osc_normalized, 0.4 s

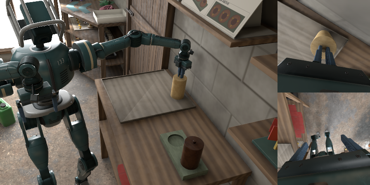R 397 -126 357, 0 0 -100, 0 -100 0, 110. L 238 766 167, -1 1 -100, 100 0 -1, 13. Base. Camera 1235 -253 1024, -66 47 -58, 55 83 4

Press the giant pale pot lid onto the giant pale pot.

[0.000, 0.000, 0.000, 0.000, 0.000, 0.000, -1.00, 0.267, -0.232, 0.158, -0.002, 0.005, -0.001, 1.00, 0.000, 0.000, 0.000]
